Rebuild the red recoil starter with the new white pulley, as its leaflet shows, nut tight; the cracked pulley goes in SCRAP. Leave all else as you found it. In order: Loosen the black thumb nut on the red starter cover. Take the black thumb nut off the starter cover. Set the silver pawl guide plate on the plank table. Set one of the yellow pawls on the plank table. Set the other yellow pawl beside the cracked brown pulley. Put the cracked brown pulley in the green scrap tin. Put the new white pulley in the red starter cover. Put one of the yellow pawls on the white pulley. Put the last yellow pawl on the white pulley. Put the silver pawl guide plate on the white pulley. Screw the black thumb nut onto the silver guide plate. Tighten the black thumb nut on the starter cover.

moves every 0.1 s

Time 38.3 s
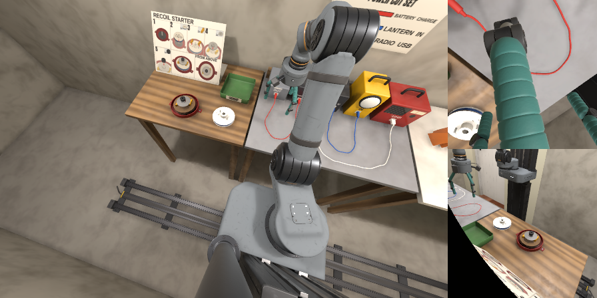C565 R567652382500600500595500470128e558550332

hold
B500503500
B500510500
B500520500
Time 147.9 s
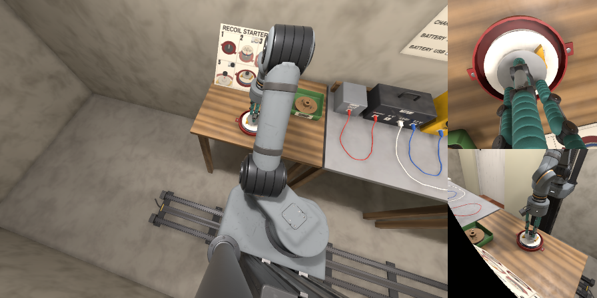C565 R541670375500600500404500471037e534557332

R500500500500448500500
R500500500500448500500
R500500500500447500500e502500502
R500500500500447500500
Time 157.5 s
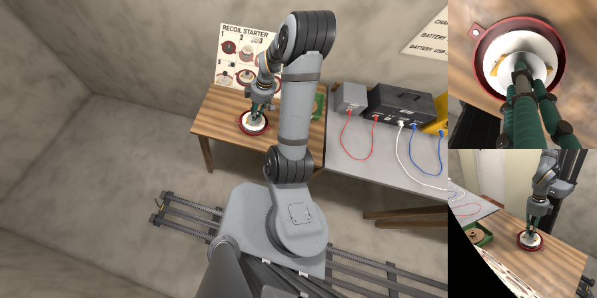C565 R541670376500600500545500589026e542553336

R500500500500521500500
R500500500500542500500
R500500500500549500500
R500500500500549500500
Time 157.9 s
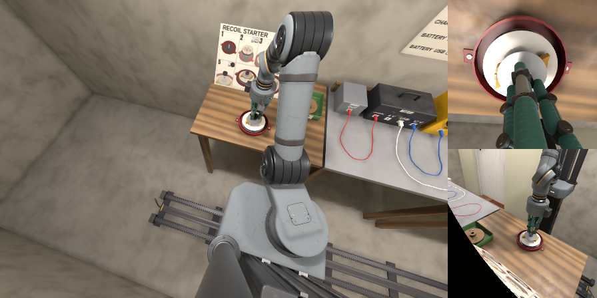C565 R541670376500600500587500549026e541553336

R500500500500549500500
R500500500500549500500
R500500500500549500500
R500500500500550500500
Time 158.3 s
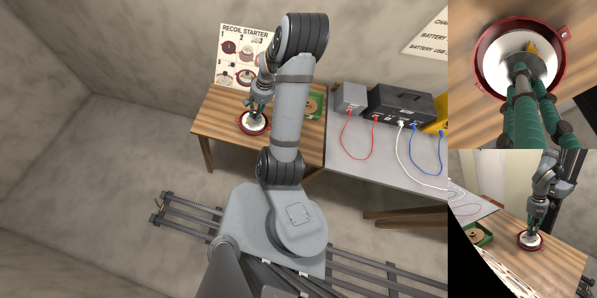C565 R541670376500600500597500476026e540554335

R500500500500550500500
R500500500500549500500
R500500500500549500500
R500500500500549500500
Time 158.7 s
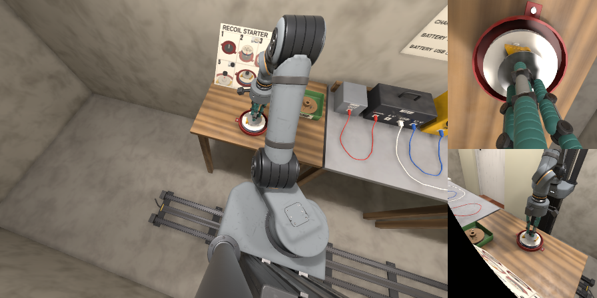C565 R541670376500600500562500422026e538554335

R500500500500549500500
R500500500500549500500
R500500500500550500500
R500500500500550500500
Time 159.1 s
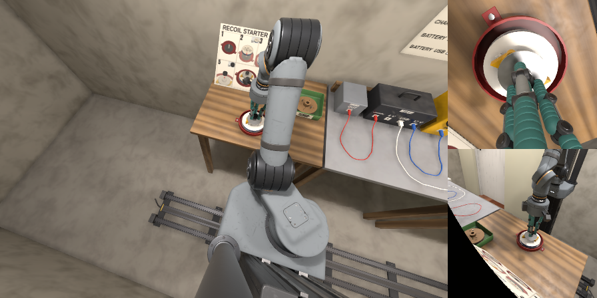C565 R541670376500600500493500400026e536555334

R500500500500550500500
R500500500500548500500
R500500500500538500500
R500500500500526500500
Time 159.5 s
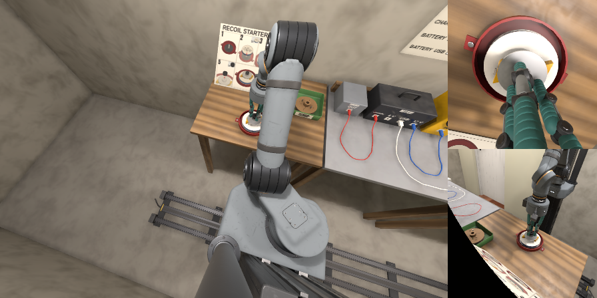C565 R541670376500600500431500427026e535556333

R500500500500515500500
hold
hold
R500500500500503500511
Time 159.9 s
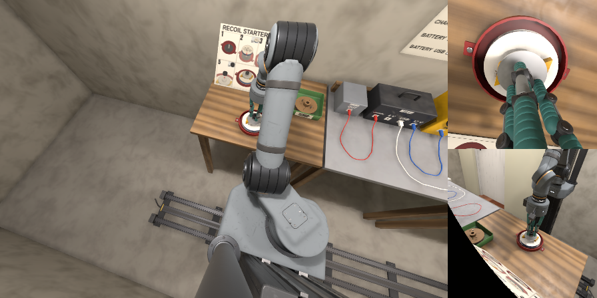C565 R541670375500600500426500432026e535556333

hold
hold
R500500500
R500498500
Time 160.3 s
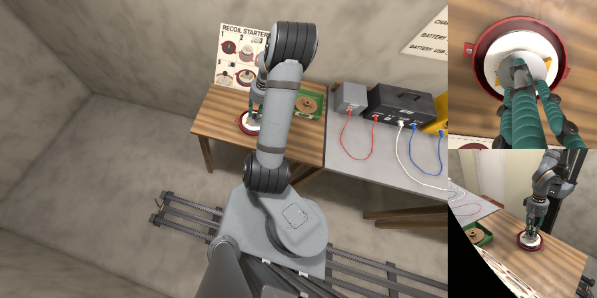C565 R541670375500600500425500434037e535556333

R500488500
R500476500500500500540
R500468501500500500540
R500464501500500500540
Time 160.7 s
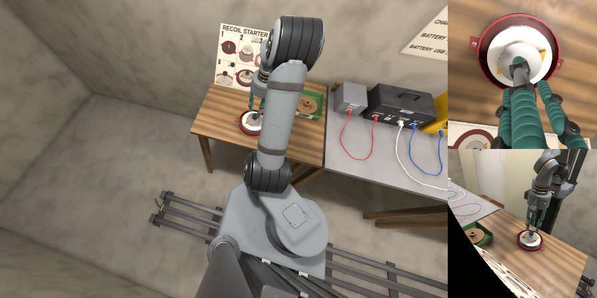C565 R541659376500600500425500434045e535552329

R501461502499499500540
R501458504499499500540
R500458509499500500540
R500462515500500500534
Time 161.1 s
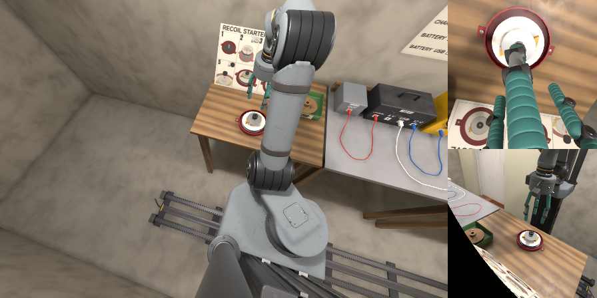C565 R541640379500600500425500434080e535547324

R500478521
R500493523
R501501515
hold
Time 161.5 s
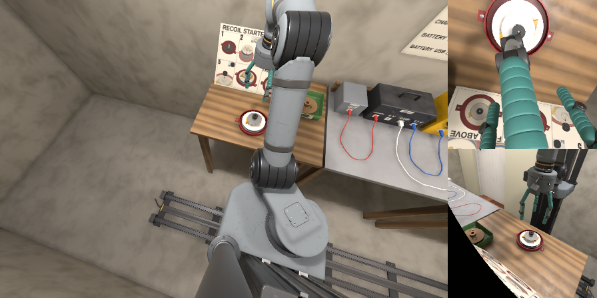C565 R541637385500600499425500434100e537550328

R500500500
hold
hold
hold
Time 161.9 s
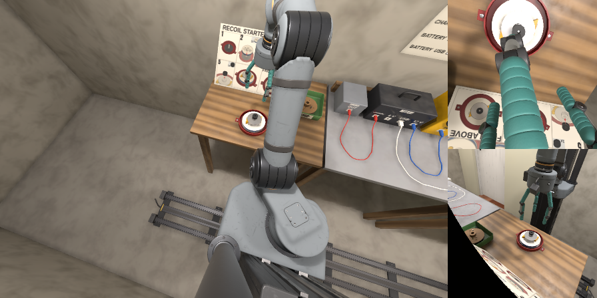C565 R541637386500600500425500434100e537550329

hold
hold
hold
hold
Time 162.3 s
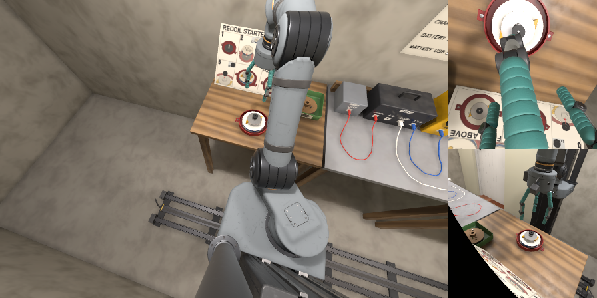C565 R541637386500600500425500434100e537550329

hold
hold
hold
hold
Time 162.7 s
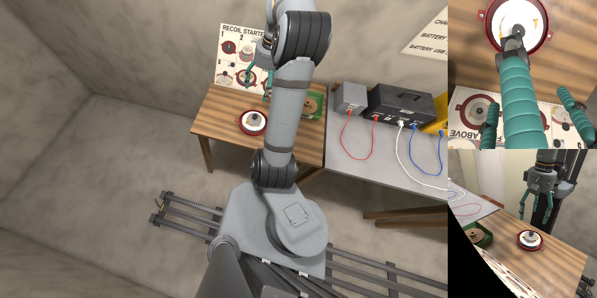C565 R541637386500600500425500434100e537550329

hold
hold
hold
hold
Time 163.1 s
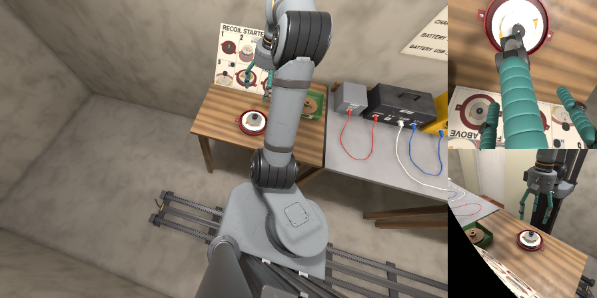C565 R541637386500600500425500434100e537550329

done
